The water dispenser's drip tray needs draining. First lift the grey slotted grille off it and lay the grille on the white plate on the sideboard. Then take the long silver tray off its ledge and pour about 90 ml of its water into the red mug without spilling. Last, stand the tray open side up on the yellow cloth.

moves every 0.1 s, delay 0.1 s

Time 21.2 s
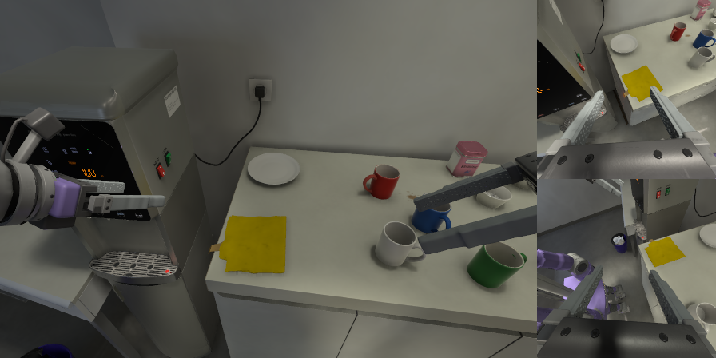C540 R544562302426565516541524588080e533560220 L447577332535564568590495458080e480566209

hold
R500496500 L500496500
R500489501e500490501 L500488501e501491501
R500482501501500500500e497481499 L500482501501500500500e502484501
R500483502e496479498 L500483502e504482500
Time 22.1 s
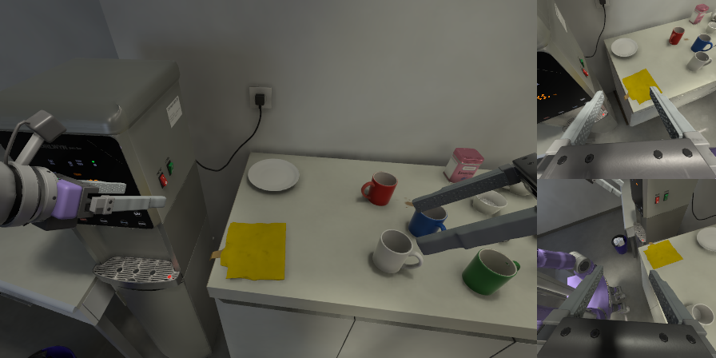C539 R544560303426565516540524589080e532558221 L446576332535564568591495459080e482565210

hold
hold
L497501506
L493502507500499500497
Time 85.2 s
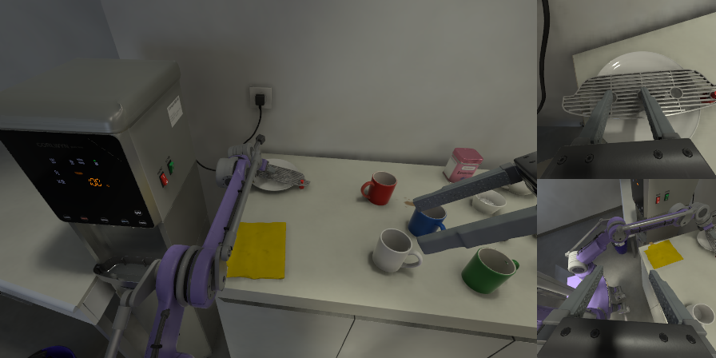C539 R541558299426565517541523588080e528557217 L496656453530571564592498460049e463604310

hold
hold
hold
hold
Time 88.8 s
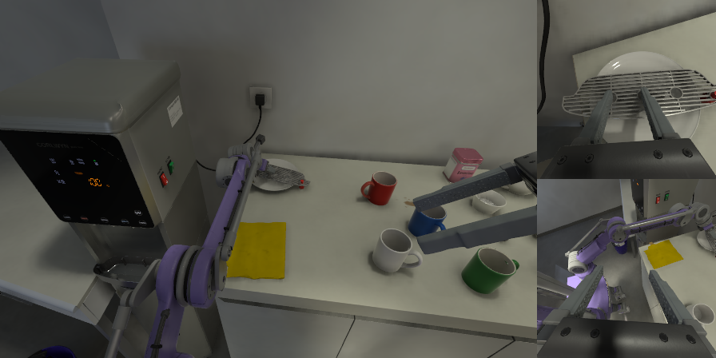C539 R541558299426565517541523588080e528557217 L496656453530571564592498460049e463604310

hold
hold
hold
hold
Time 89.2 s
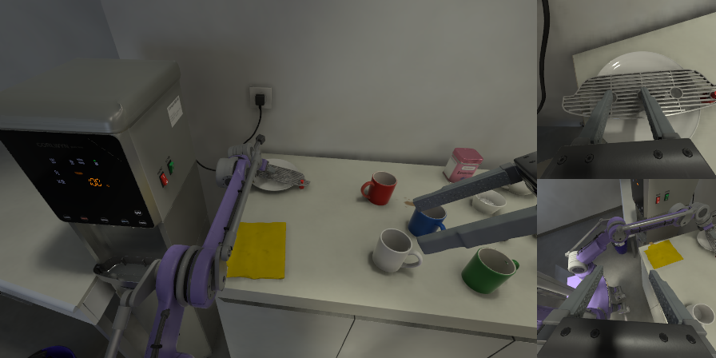C539 R541558299426565517541523588080e528557217 L496656453530571564592498460049e463604310

hold
L500495499
L498489496
L495484488
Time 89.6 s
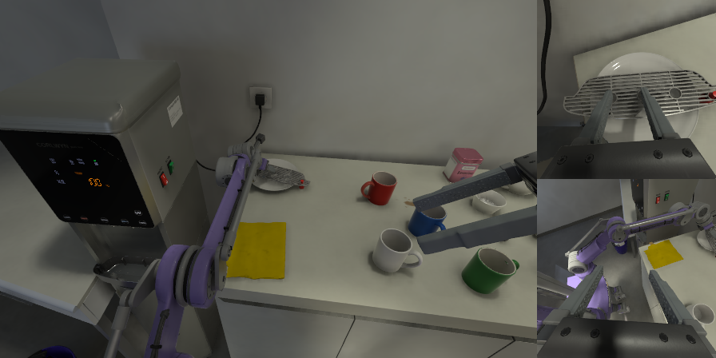C539 R541558299426565517541523588080e528557217 L495653451530571564592498460049e463602309

L491480480
L486476470500499501500
R499500500 L482474463499499502506
R496503500502498500500 L480475458498498503500
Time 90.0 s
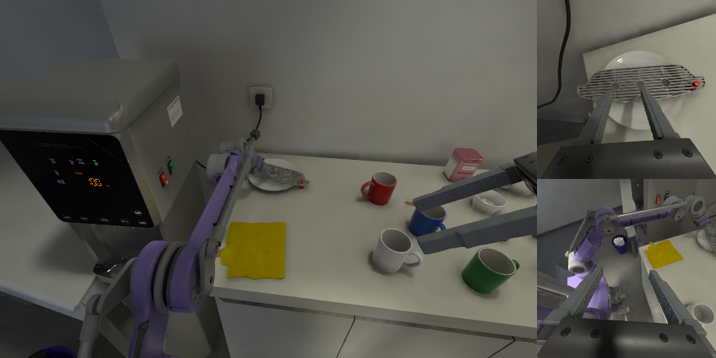C539 R541559299426565517540523589080e528557217 L488642437527572564592500461050e460584297

R491507502504496499500 L479477456497497503513
R483513504507492498500 L478478456497496503500
R476520506510488498500 L478478456497496504506
R468526507514484497500 L478478456497497504500
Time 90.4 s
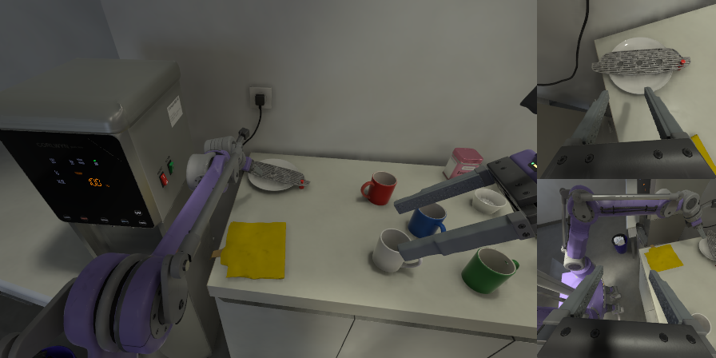C539 R532566301426565514527511596080e527557212 L478632417520575563594503466068e457569278

R463530509516481496500 L478478456497497504506
R461531509517480496500 L478478456496497503500
R461532509517480497500 L478478457496496503506
R461532510517481497500 L477478457497496504500
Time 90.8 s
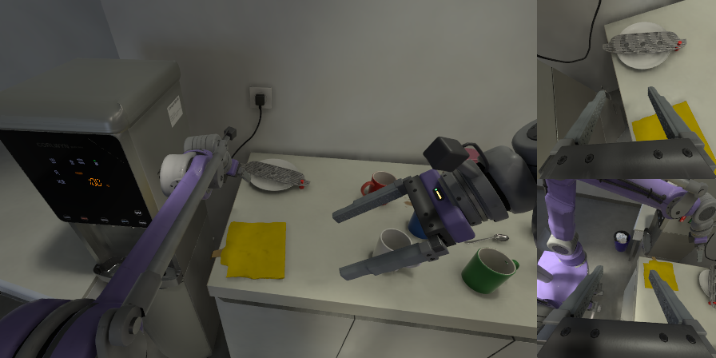C539 R517578305426567508500488599080e532558204 L470623400514579560595506471080e455560260

R461532510518481496500 L477478457497497504500
R460533510518480496500 L477477456497497504500
R460533510517480497500 L477478456497496504500
R461532510517480497500 L476478458497496504500
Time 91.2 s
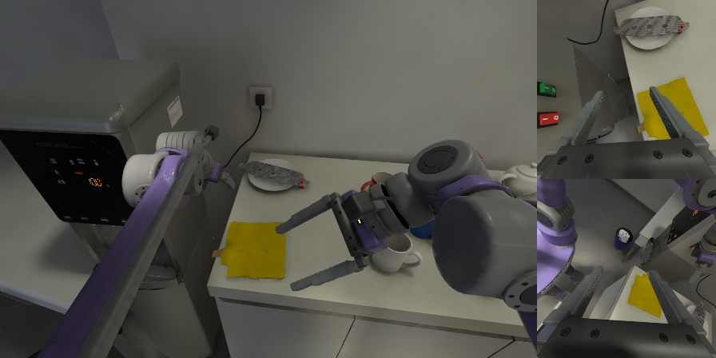C539 R499593309428569504470464588080e540558204 L459613380506582557596511475080e453556241

R462532511518480496500 L475478458497496504500
R461533511518480496500 L474478458497496504500
R461533511517480496500 L473478459497496504500
R461533511517480497500 L470477460497495505500
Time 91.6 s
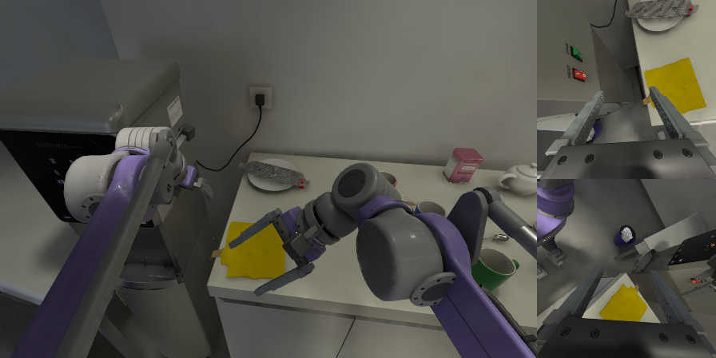C539 R481607314431573500443446562080e545557212 L448603362497584554597516481080e454556225

R461533511517480497500 L469477462497495505500
R462533511518480497500 L467478464497496504500
R462533511518481497500 L466478466497496504500
R462533511517481496500 L469480471498496504500
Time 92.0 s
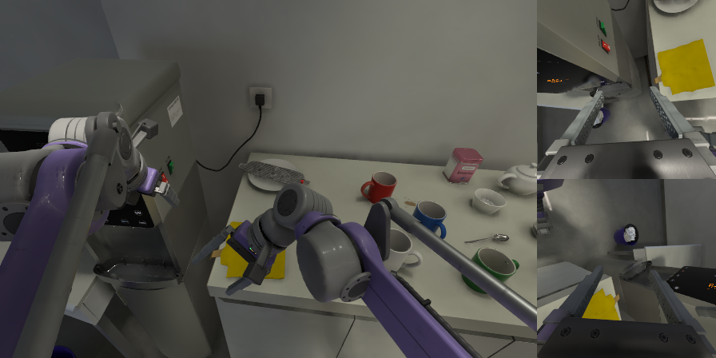C539 R464622319435576500427437525080e544556225 L433593345488586550597521486080e458558215

R462533511517480496500 L474484477498497504500
R462533512517480497500 L481489484499498503500
R462534512517480498500 L489494491499498502500
R463534511518480498500 L495497496
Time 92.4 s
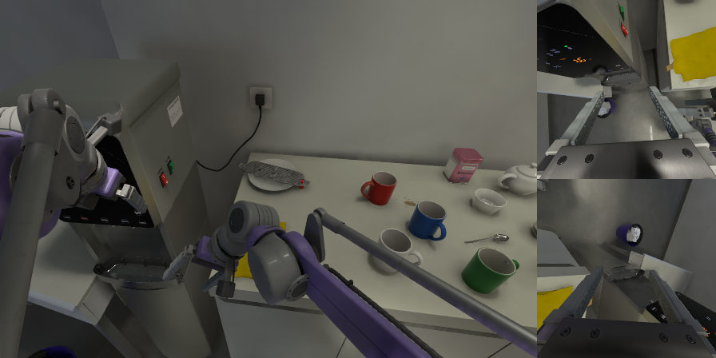C539 R447637324439579500422439485080e537557240 L424588338483586548596525489080e461559212

R463534511518481498500
R463533512517481498500
R463534512517480498500
R463534512518480498500
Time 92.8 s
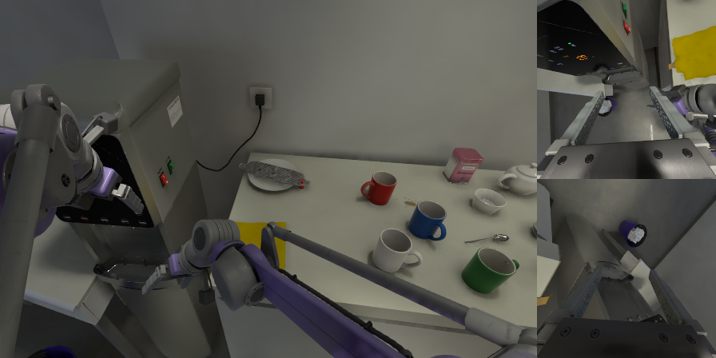C539 R430653329441580503431451447080e525562253 L424587337482586547596525490080e461559212

R463534512518480499500
R464535512518480499500
R464535512518480499500
R464535512518480500500
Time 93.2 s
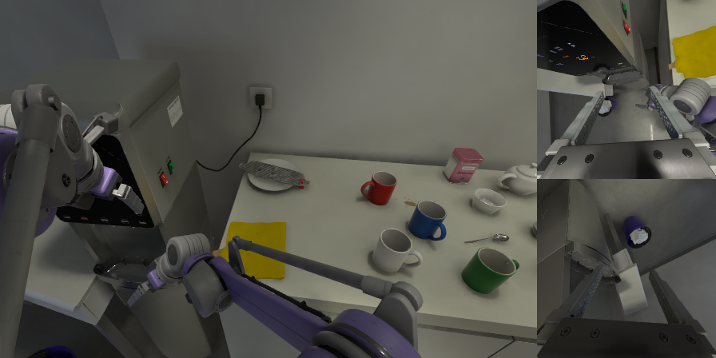C539 R414669334440580507452472417080e512571264 L424587337482586547596525490080e461559212

R464535512518480501500
R465535513518480501500
R466534513518480501500
R471530515514484501500
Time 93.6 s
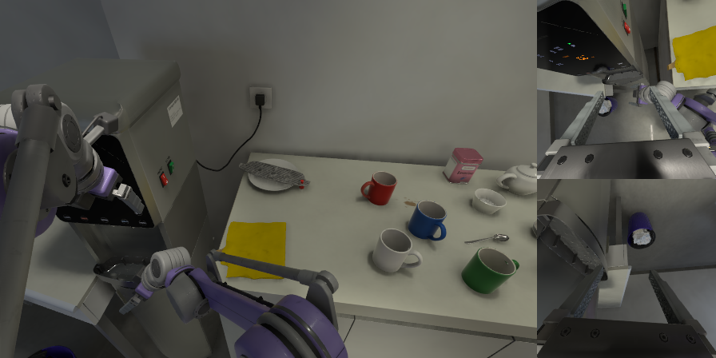C539 R396686341436576510484499401080e499585274 L424587337482586547596525490080e461559212

R479524518510489501500
R486519521506494501500
R491514522
R494509518500499500500
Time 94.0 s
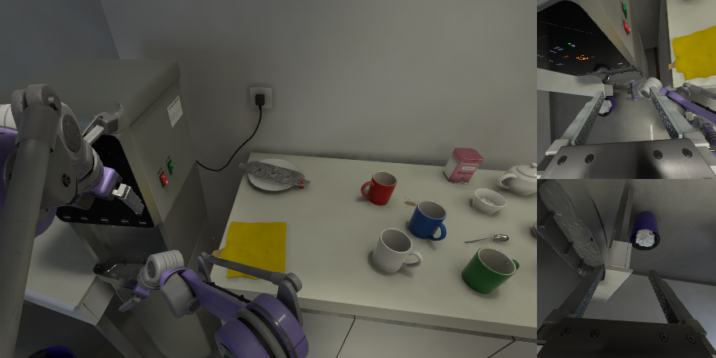C539 R391693349435575510492506401080e493597280 L424587337482586547596525490080e461559212

R496506512
R499503506
hold
hold
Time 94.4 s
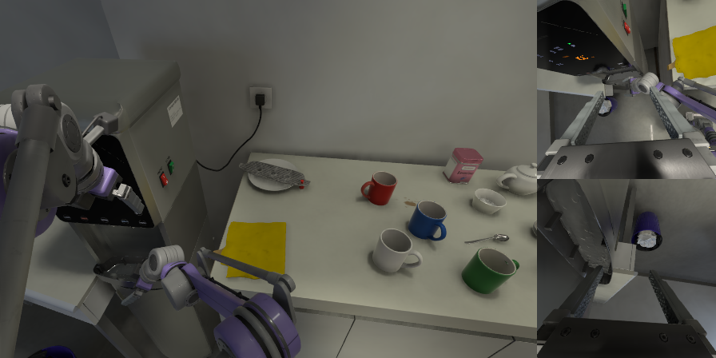C539 R390695352435575509493506400080e492600282 L424587337482586547596525490080e461559212

hold
hold
hold
hold
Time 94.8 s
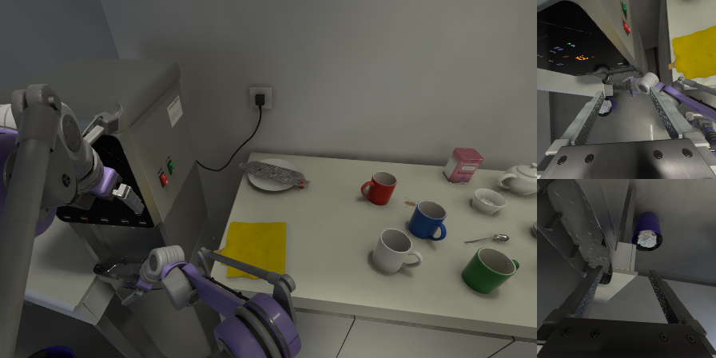C539 R390695352435575510493506400080e492600282 L424587337482586547596525490080e461559212

hold
hold
hold
hold
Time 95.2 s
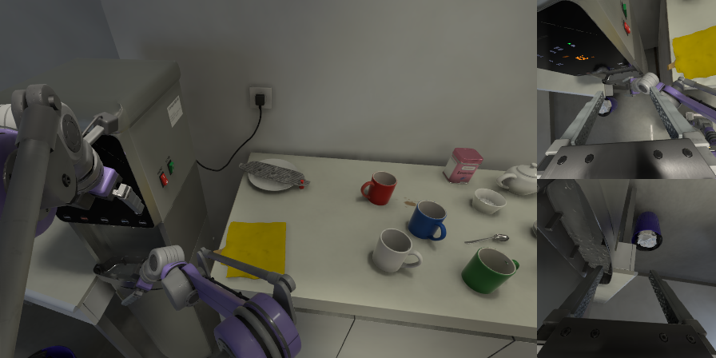C539 R390695352435575510493506400080e492600282 L424587337482586547596525490080e461559212

hold
hold
hold
hold
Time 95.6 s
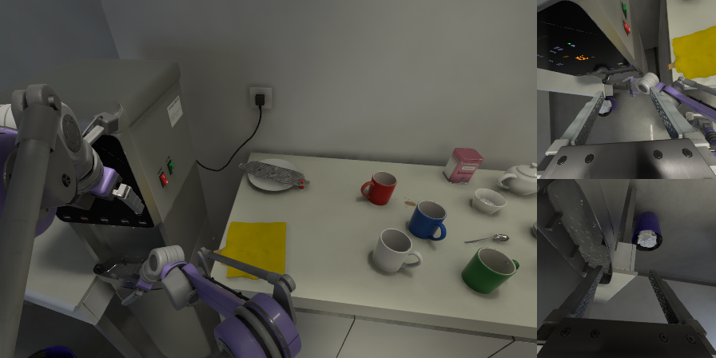C539 R390695352435575510493506400080e492600282 L424587337482586547596525490080e461559212

hold
hold
hold
hold
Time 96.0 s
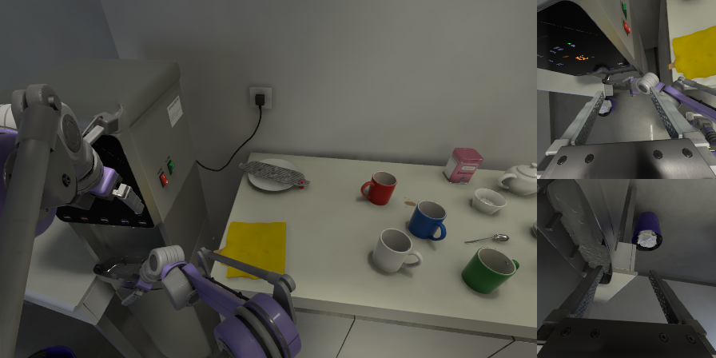C539 R390695352435575510493506400080e492600282 L424587337482586547596525490080e461559212

hold
hold
hold
hold
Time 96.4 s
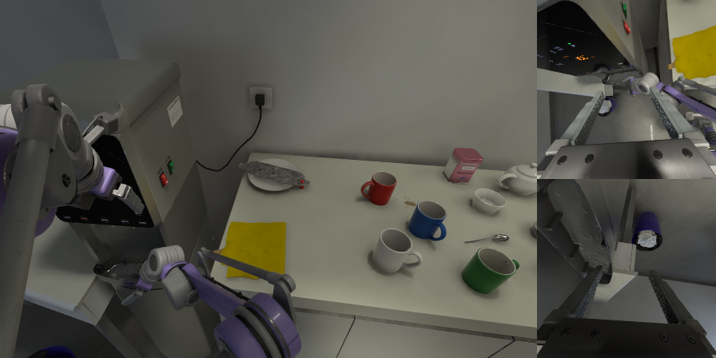C539 R390695352435575510493506400080e492600282 L424587337482586547596525490080e461559212

hold
hold
hold
hold
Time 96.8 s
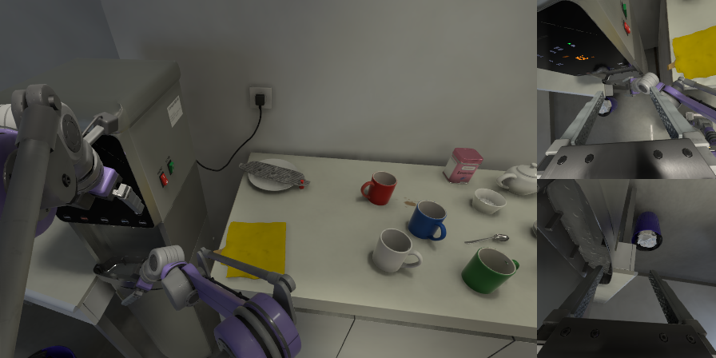C539 R390695352435575510493506400080e492600282 L424587337482586547596525490080e461559212

hold
hold
hold
hold
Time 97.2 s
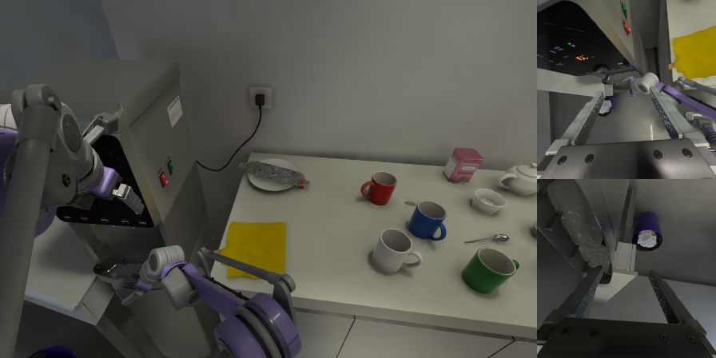C539 R390695352435575510493506400080e492600282 L424587337482586547596525490080e461559212

hold
R498504501
R495510502
R492516503
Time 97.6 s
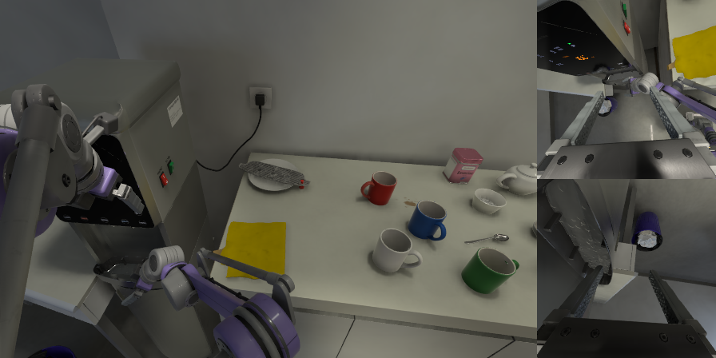C539 R389697353435575510493506400080e491602283 L424587337482586547596525490080e461559212

R491520504501501500484
R492518507
R495512509500500500461
R499507511
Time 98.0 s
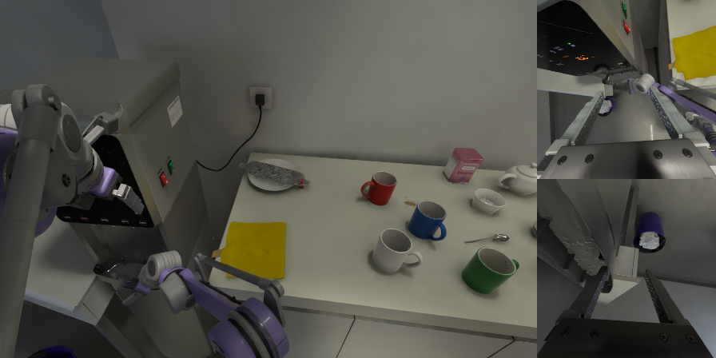C539 R386704355435575510492507401050e489610285 L424587337482586547596525490080e461559212

R501503512500500500470
R501501511
R501501509
hold
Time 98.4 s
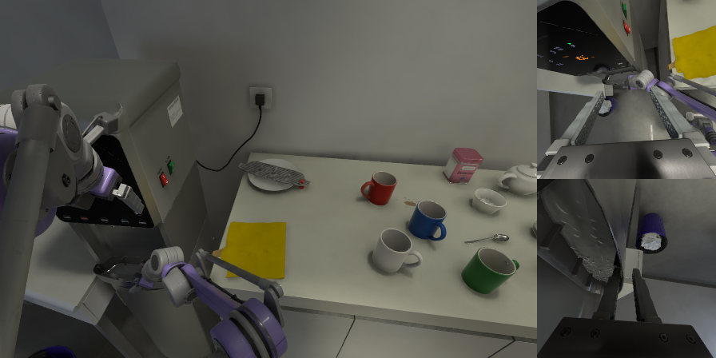C539 R386705360435575510492507401020e489613287 L424587337482586547596525490080e461559212

R500500502
R500500500500500500480
R500500500
hold
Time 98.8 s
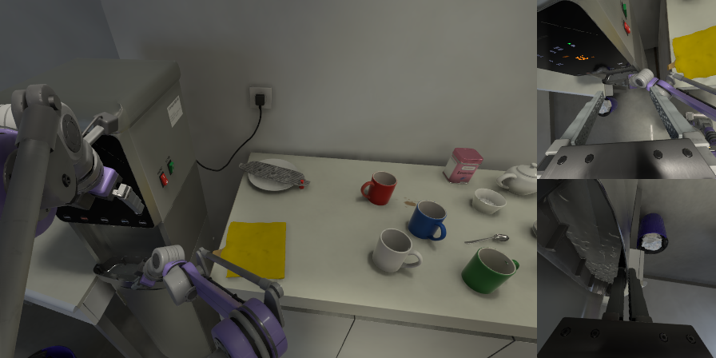C539 R386705360435575510493507400002e489614287 L424587337482586547596525490080e461559212

hold
hold
hold
hold
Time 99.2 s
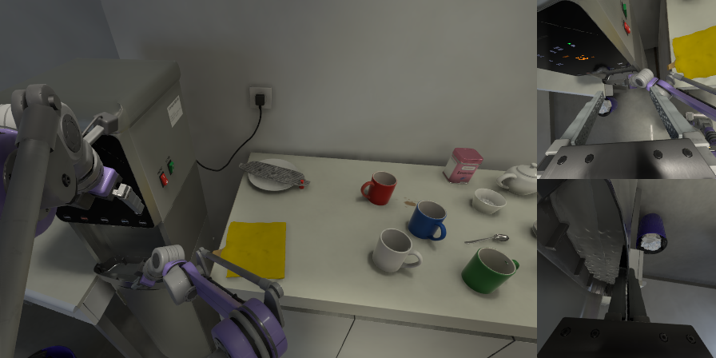C539 R386705360435575510493507400002e489614287 L424587337482586547596525490080e461559212

hold
hold
hold
hold
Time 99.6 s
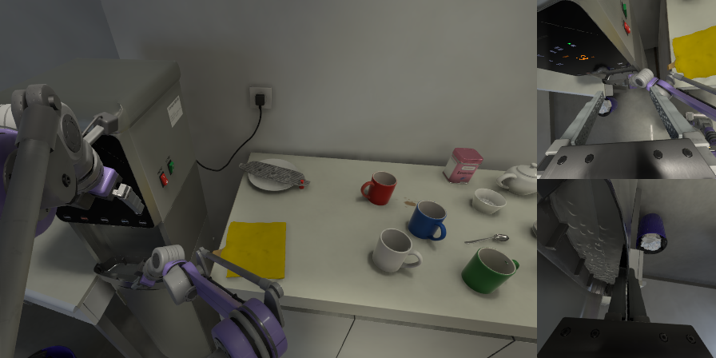C539 R386705361435575510493507400002e489614287 L424587337482586547596525490080e461559212

hold
hold
hold
hold
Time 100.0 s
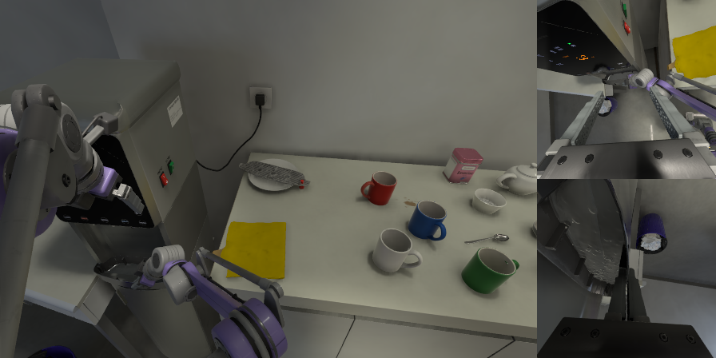C539 R386705361435575510493507400002e489614287 L424587337482586547596525490080e461559212

hold
hold
hold
hold
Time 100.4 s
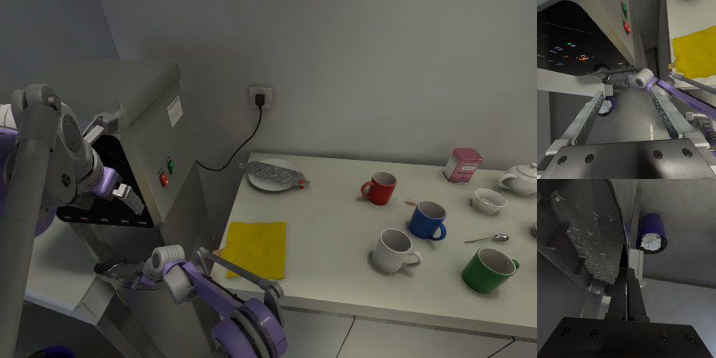C539 R386705361435575510493507400002e489614287 L424587337482586547596525490080e461559212

hold
hold
hold
hold
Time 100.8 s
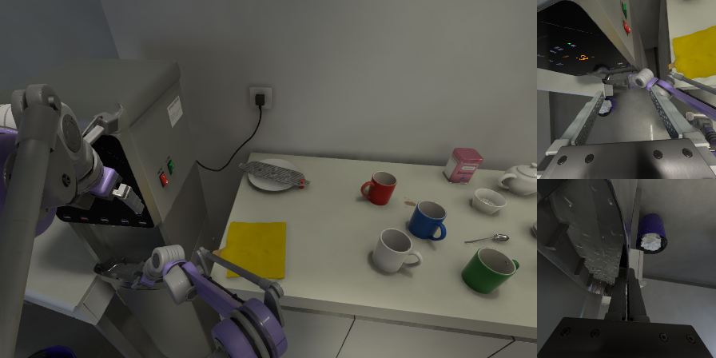C539 R386705361435575510493507400002e489614287 L424587337482586547596525490080e461559212

hold
hold
hold
hold
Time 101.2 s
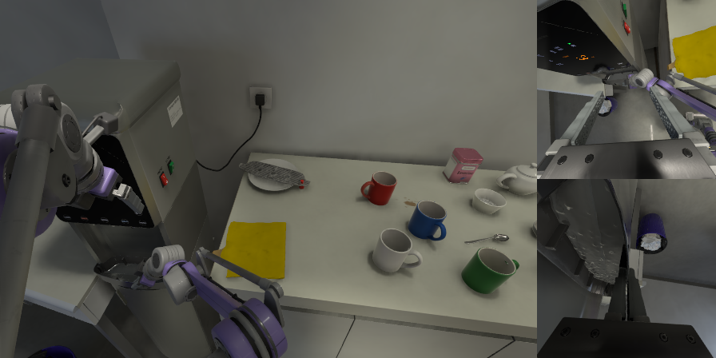C539 R386705361435575510493507400002e489614287 L424587337482586547596525490080e461559212

hold
hold
hold
hold
